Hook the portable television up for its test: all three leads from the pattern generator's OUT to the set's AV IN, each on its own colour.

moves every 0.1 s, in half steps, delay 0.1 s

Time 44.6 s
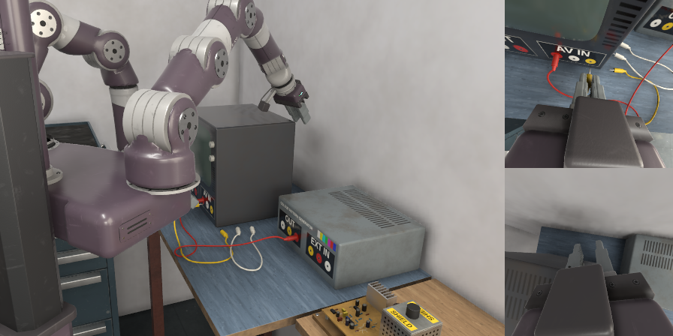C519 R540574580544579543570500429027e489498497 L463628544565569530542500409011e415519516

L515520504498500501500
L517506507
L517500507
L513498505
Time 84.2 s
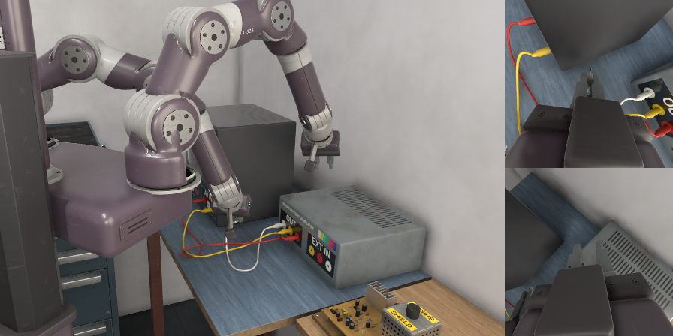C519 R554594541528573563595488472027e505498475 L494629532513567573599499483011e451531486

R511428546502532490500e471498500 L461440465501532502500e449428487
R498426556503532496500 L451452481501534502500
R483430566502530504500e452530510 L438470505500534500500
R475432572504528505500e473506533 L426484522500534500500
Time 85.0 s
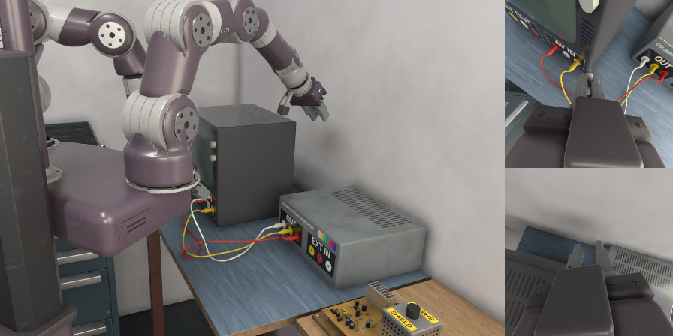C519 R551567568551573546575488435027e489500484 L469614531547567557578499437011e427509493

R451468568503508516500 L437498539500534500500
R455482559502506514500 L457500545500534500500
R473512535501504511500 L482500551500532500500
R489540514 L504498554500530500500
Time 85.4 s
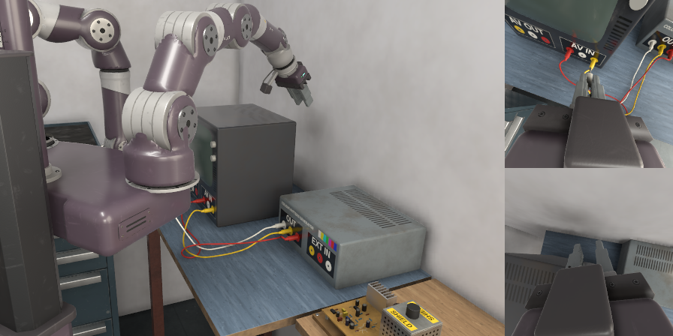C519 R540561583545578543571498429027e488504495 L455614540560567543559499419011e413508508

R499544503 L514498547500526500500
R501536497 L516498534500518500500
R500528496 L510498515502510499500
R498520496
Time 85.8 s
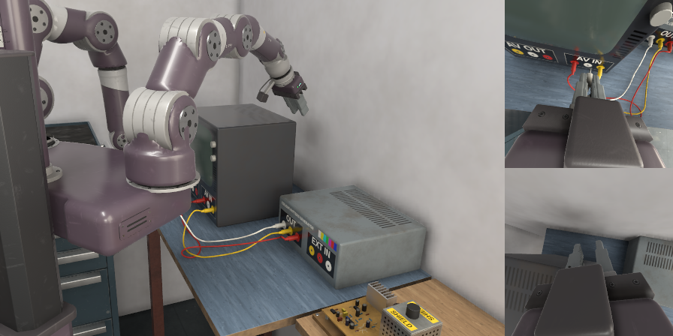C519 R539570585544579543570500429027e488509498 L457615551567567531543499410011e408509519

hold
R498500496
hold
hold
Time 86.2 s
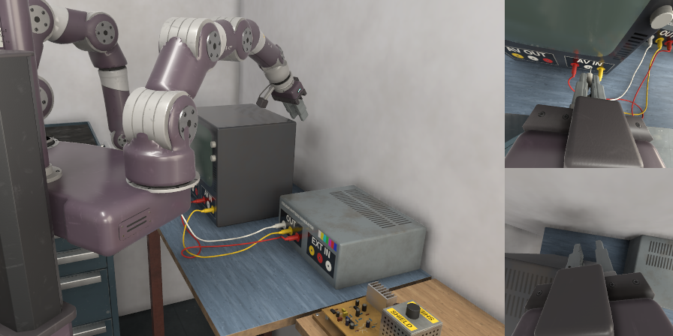C519 R539573585544579543570500429027e488510498 L458615552568567530541499409011e408509520

hold
hold
R498498496 L501498497
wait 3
L502520499
L504544500
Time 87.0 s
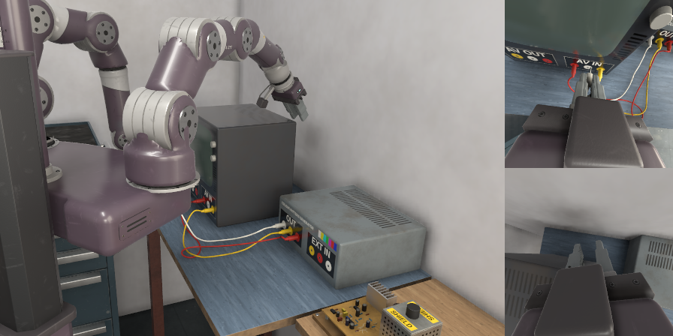C519 R539573585544579543570500429027e488510498 L458615552568567530541499409011e408509520

L507556501499498503500
R501498497 L507558501
L507550501
L510536502
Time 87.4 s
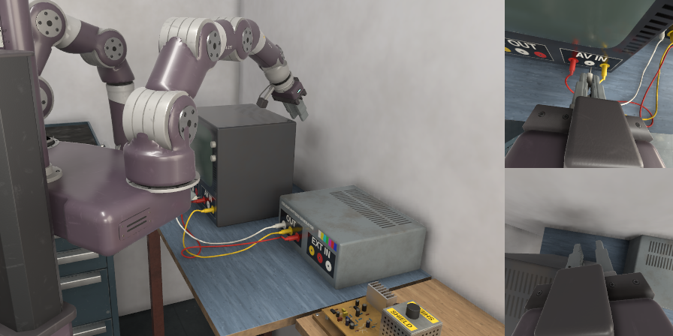C519 R539573585544579543570500429027e488510498 L460626552567568530542499409011e412520523

L516520506
L519506507
L516500506
L512496506
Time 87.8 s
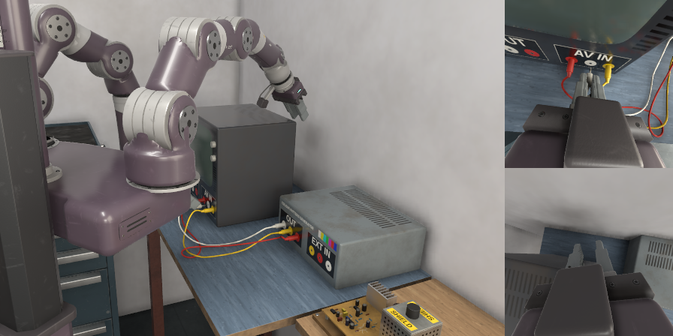C519 R539573585544579543570500429027e488510498 L463632554567568531542499409011e415526524

L511498504
L511498504
L508498503502500499500
L504498500
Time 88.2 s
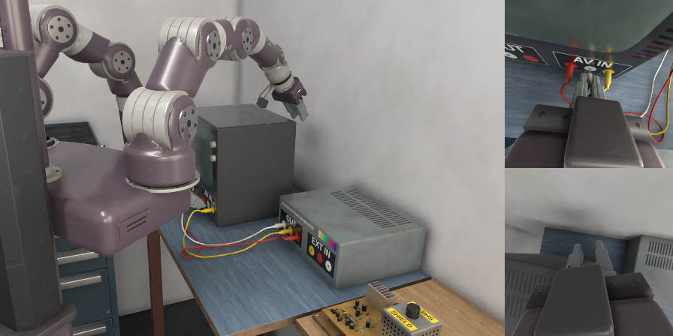C519 R539572585544579543570500429027e488510498 L466632555567568531542499409011e416526524

hold
hold
R496500497 L510496502
R493498495 L513496505
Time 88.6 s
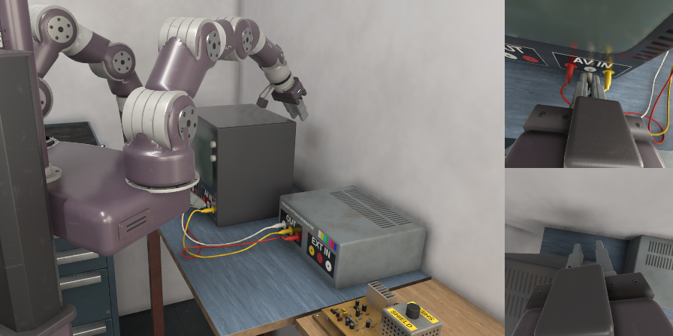C519 R539573585544579543570500429027e488510498 L466632555566568531543500410011e417526524

R493498495 L516496506501500497500
R493498495 L516496506
R493500495 L520496508
R493500495 L523494511
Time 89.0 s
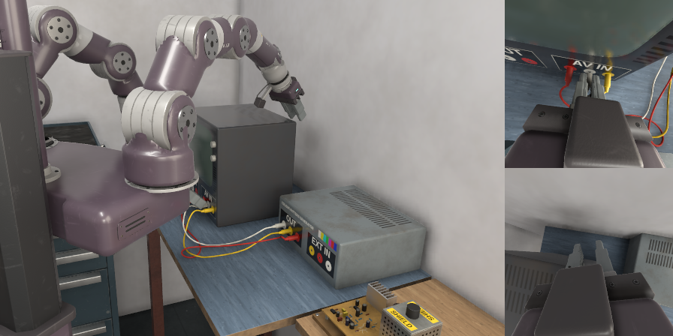C519 R537572584544579543570500429027e487509497 L467632556566568531543499410011e418526524

R496500495 L527494514504500494500
R496498495 L523494511
R493498495 L519494511
R493500495 L515494508
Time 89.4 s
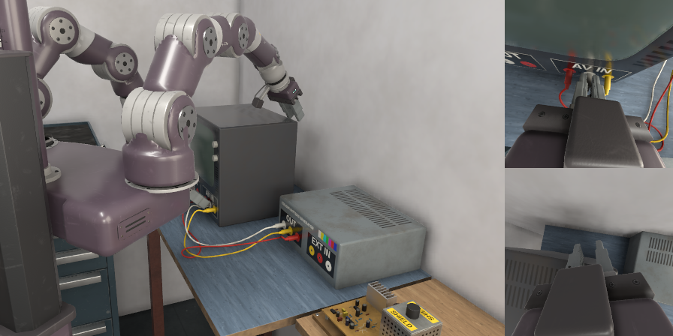C519 R535572583544579543570500429027e486508496 L469632557567568531543499410011e418527524

R494500496
R493500495
hold
hold
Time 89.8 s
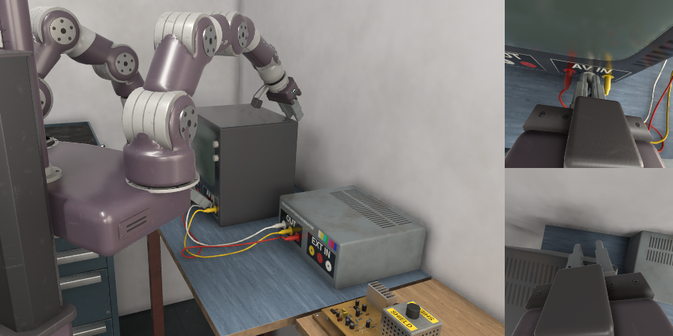C519 R535572583544579543570500428027e486508496 L470632557567568531543499410011e418527524

L515494508
L518494509
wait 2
R496502497 L515494508
R499502498 L513494509
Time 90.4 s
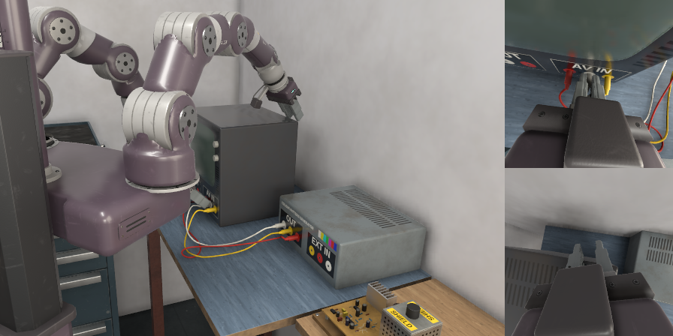C519 R535572583545578543570500428027e486508496 L470632557566568531543499410011e419527524

R503502501 L510494506503502496500
R505502502 L507496505
R507500501 L504496503502500499500
L503496501
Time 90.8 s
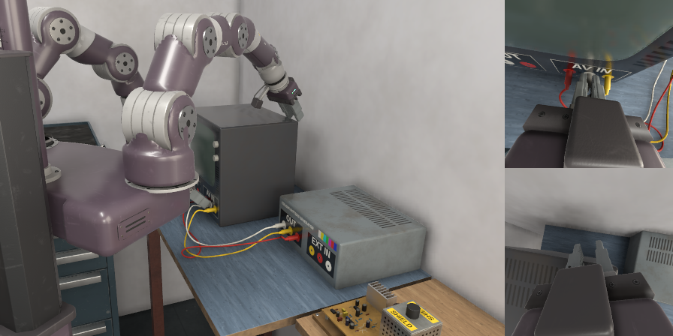C519 R536573583544579543570500429027e486508496 L470632557567568531542499409011e418527524

hold
hold
hold
hold
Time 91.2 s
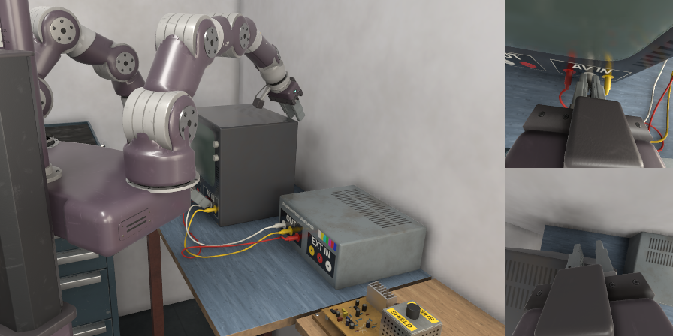C519 R536573583544579543570500429027e486508496 L470632557566568531543500410011e418527524

L500498500
L497498499
hold
hold
hold
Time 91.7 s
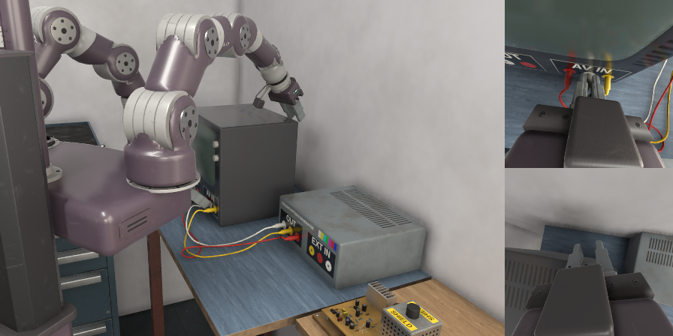C519 R536573583544579543570500429027e486508496 L470632557567568531543500409011e418527524

L497496499500500500516
hold
hold
hold
hold
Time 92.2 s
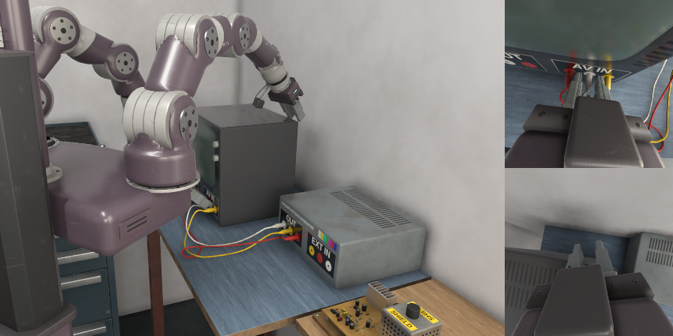C519 R536573583544579543570500429027e486508496 L469632557567568531543500410027e418526524

hold
R502474499 L491478495
R505448502 L481454489
R506436499 L470438479
R504436494 L463430469
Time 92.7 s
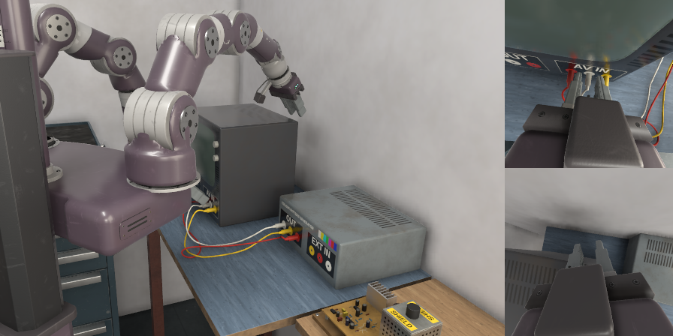C519 R537566584544579543570500429027e487505496 L467625555567568531543500410027e415518522

R491438476 L464428448
R473442453 L468434429
R459448433 L470438419
R453454420 L471444421
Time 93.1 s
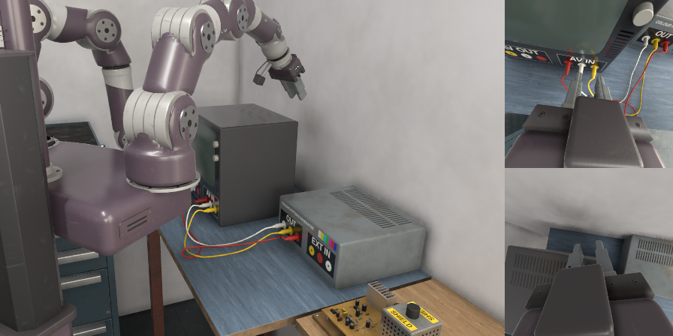C519 R535554579544579543570500429027e484497490 L460612545567568531543500410027e410506514

R451460421500500500500e481464460 L479454437e486454458
R454464427e466460430 L486470456e497466475
R463474442e473460440 L493484477e499482489
R474480459
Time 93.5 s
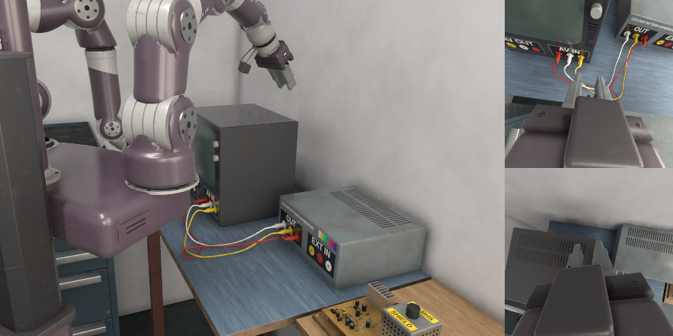C519 R525545563544578544570500429027e476486474 L455602531567568531543500410027e407496505

R485490478
R494498492
hold
hold
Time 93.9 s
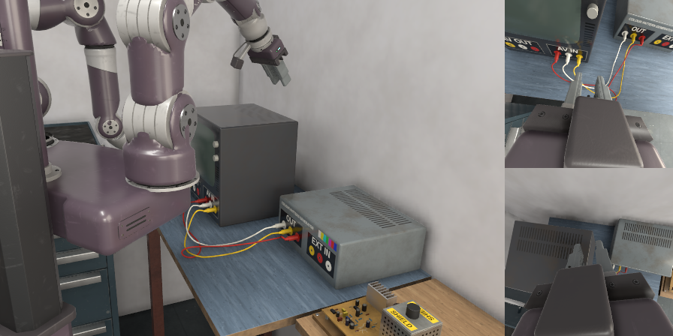C519 R522543557544579543570500429027e474482468 L455602530567568531543499410027e407495504

hold
hold
hold
hold
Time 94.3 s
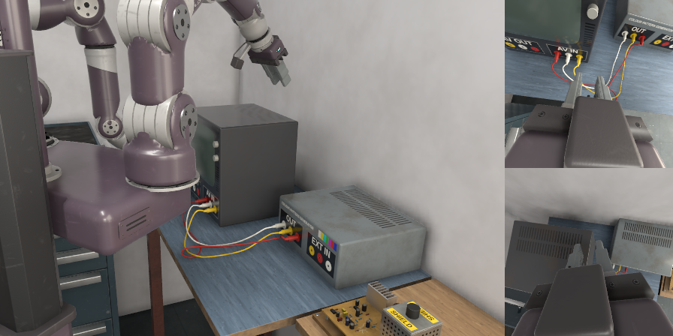C519 R522543557544579543570500429027e474482468 L455602530567568531543499409027e407495504

hold
hold
hold
hold
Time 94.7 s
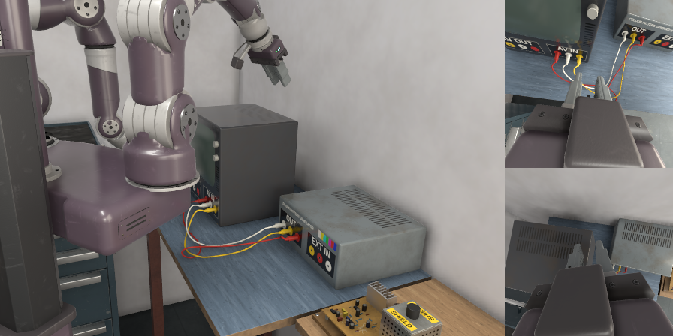C519 R522543557544579543570500429027e474482468 L455602530567568531543499409027e407495504

done
